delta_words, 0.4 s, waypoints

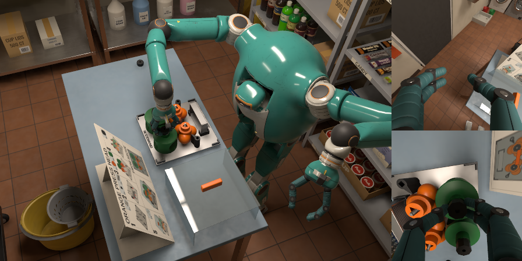R -83 1259 964, 0 100 1, -95 0 -31, 25, tips 0 -21 145, 12 21 146, -12 20 146. L 331 996 492, -39 74 -55, -82 -1 57, 39, tips 0 29 146, 12 -27 147, -12 -27 147. Base. Camera 1376, 3 79 61, 100 -3 0

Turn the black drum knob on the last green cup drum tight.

R up 1 near 2 cw 48 close 15t500528487i500478492m500480493 L down 1 tipaway 0 open 1t500500500i500500500m500500500
